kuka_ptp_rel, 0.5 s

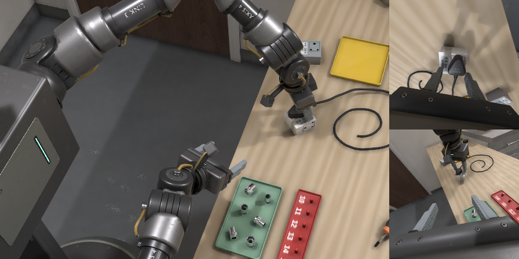R joints 79 -6 -91 95 -32 -29 -85, 447 281 148, 23 82 -53, 96 -27 0, 80. L joints -63 135 25 87 -43 7 168, 570 534 55, 19 16 -97, -62 78 1, 52. Torso joints 736. Camera 741 -382 1345, -27 49 -83, 93 35 -9

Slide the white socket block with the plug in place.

R: PTP_REL {A1 0.00, A2 0.03, A3 0.00, A4 0.12, A5 -0.01, A6 -0.09, A7 0.03}
L: PTP_REL {A1 2.15, A2 -0.19, A3 -0.18, A4 1.23, A5 -1.34, A6 0.43, A7 0.14}
L: GRIP(60.6)
